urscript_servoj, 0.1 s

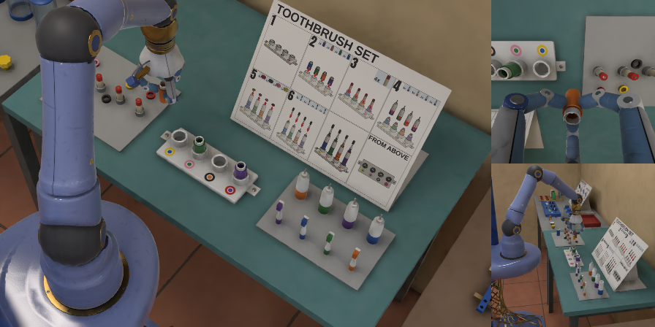R joints -34 25 -18 105 10 52 -48, 479 153 956, 0 1 -100, 50 86 1, 20, tips 0 -18 132, 15 9 131, -16 9 131. Torso joints 529. Base. Camera -285 -560 2186, 48 31 -82, 58 -81 4
servoj([-0.5930, 0.4378, -0.3111, 1.8257, 0.1782, 0.9032, -0.8455])
rq_move(220)
set_thumb([0.000, -0.018, 0.132])
set_index([0.015, 0.009, 0.131])
set_middle([-0.016, 0.009, 0.131])
set_torso([0.529])
set_base([0.000, 0.000, 0.0000])

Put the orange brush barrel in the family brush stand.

servoj([-0.5361, 0.3826, -0.3676, 1.9204, 0.1802, 0.8770, -0.9682])
rq_move(246)
set_thumb([0.000, -0.008, 0.126])
set_index([0.001, 0.001, 0.122])
set_middle([-0.001, 0.000, 0.121])
